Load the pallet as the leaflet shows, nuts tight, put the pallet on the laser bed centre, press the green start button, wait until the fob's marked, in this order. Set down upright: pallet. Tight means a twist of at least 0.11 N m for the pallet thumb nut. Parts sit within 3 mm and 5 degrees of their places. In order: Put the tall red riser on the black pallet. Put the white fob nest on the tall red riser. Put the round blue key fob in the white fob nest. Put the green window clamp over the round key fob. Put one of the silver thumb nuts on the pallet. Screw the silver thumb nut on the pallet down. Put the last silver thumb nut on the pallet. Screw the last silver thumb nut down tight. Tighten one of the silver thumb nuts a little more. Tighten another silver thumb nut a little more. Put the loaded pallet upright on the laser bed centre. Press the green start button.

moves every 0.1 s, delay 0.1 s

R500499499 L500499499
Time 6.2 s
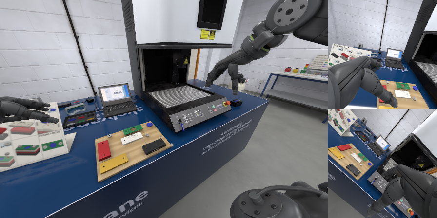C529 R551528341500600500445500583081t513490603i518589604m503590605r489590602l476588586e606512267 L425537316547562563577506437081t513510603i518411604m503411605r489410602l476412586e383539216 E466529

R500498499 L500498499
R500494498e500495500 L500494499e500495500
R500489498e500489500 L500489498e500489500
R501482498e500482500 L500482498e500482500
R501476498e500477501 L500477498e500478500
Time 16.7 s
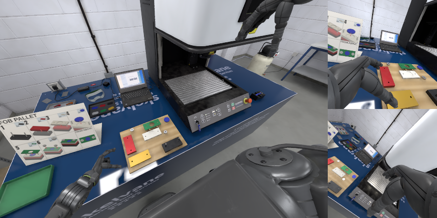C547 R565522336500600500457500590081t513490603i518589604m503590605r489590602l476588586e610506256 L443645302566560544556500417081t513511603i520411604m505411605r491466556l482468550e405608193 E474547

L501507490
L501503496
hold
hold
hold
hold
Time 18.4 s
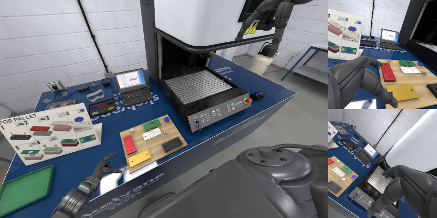C547 R565522336500600500457500590081t513489603i520589604m505590605r491534557l482532552e610506256 L443648299565561544556500417081t513511603i520411604m505411605r491466556l482468550e407608189 E474547

R500530514497496492500e507509523
R499544520497493488500l500501499e510515533
R497558525497490485500e511521542
R494570527497488482500e511529550
R488580527499485481500e510540556
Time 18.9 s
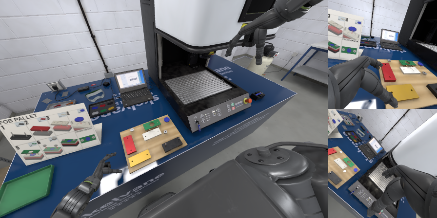C547 R566537343514599496450511586081t513489603i520589604m505590605r491534555l482533550e613511267 L443648299565561544556500417081t513511603i520411604m505411605r491466556l482468550e407608189 E474547

R481587524501481481500e507550559
R472590520505478483500e504561558
R466590514508481487500e500568552
R463588510511487493500e496573543
R462584504513495499500
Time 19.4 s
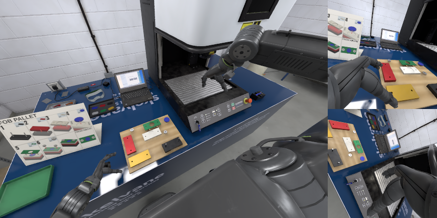C547 R558575354540591506434525571081t513489603i520589604m505590605r491534555l482533550e616534292 L443648299565562544556500417081t513511603i520411604m505411605r491466556l482468550e407608189 E474547

R462578500514502506500
R465572498515510512500
R468567496514515518500
R469561491513515522500e491546499
R468554485511513524500e492539496
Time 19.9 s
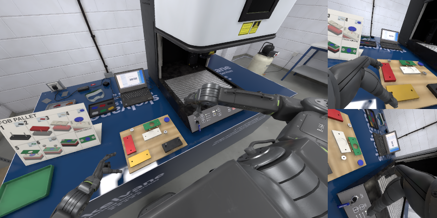C547 R542610357534592522437505578081t513489603i520589604m505590605r491534555l482533550e612563301 L443648298565562544556500417081t513511603i520411604m505411605r491466556l482468550e407608189 E474547

R466546478510509524500e492536494
R465538473508506524500e493534492
R466530470505503523500e493530491
R469522470503501521500e494525491
R474516473502500518500e495520492
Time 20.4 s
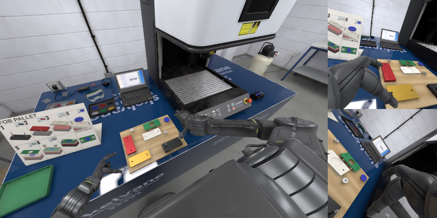C547 R526631348504595532453473584081t513489603i520589604m505590605r491534555l482533550e609580299 L443648299565561544556500417081t513511603i520411604m505411605r491466556l482468550e407608189 E474547

R480511477501500514500e497515493
R487507484500499510500e498509495
R493503490500499506500e499505496
Re500501499
hold
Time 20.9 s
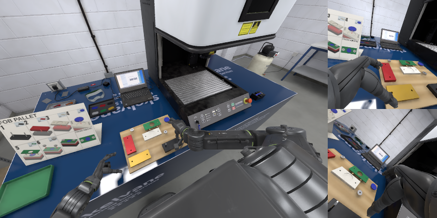C547 R517636340484593534459463583081t513489603i520589604m505590605r491534555l482533550e607587296 L443648299566561544556500417081t513511603i520411604m505411605r491466556l482468550e407608189 E474547

hold
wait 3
R501499498
hold
hold
hold
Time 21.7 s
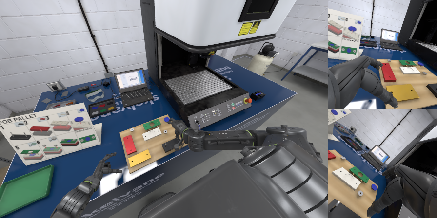C547 R517635339483593534459463583081t513489603i520589604m505590605r491534555l482533550e607586296 L443648299566561544556500417081t513511603i520411604m505411605r491466556l482468550e407608189 E474547

R496501499499493498500t500502501i500495501m500497500
R491503499499485496500t500505501i500494501m500495500
R489504499498479494500t500504501m500495500
R488504499498477494500t500504501i500498500m500496500
R488503499498477495500t500511502i500495501m500496501l500500499
